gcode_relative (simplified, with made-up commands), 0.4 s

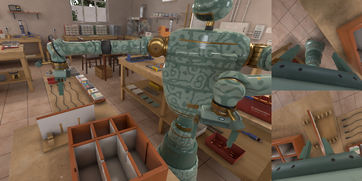R 355 -659 272, 8 -9 -99, -71 -71 1, 38. L 412 44 241, 0 0 -100, 1 -100 0, 110. Base. Camera 866 -113 616, -86 -25 -45, -30 95 4

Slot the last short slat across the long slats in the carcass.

T1 G91 G1 X-6.3 Y5.4 Z-41.1 A4.4 B3.4 C6.2 S37.8
